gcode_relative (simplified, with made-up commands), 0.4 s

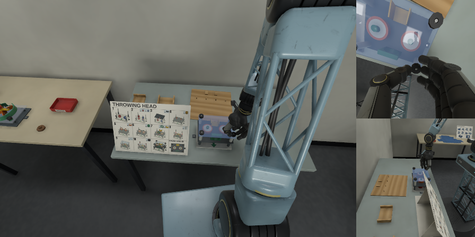R 463 -158 972, 0 1 -100, 10 -99 -1, 21, tips 0 -21 175, 30 15 176, 0 23 178, -30 15 176. Base. Camera 15 195 1714, 61 -8 -79, -12 -99 0

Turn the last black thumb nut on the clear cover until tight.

G91 G1 X1.2 Y1.0 Z-0.2 A-0.2 B0.1 C-45.5 S5.9
M100 (thumb) 0.0 -2.8 1.1
M100 (middle) 0.0 1.0 0.8
